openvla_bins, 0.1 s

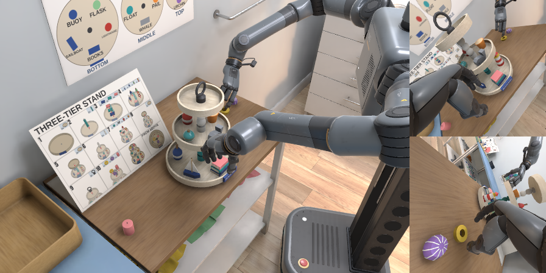R 78 -145 1503, -40 75 53, 5 59 -80, 33, tips 17 13 124, 27 80 125, 6 44 75, -13 40 66. L 54 77 1091, 0 73 68, 54 57 -62, 47, tips 17 -15 123, 26 -78 125, 6 -79 125, -15 -79 121. Base. Camera 970, 0 -74 -68

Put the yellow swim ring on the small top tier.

128 129 128 128 128 128 86 128 128 128 128 128 128 128 128 128 128 128 128 128 128 128 128 128 128 125 128 128 128 128 128 128 128 128 128 128 128 128 128 128 128
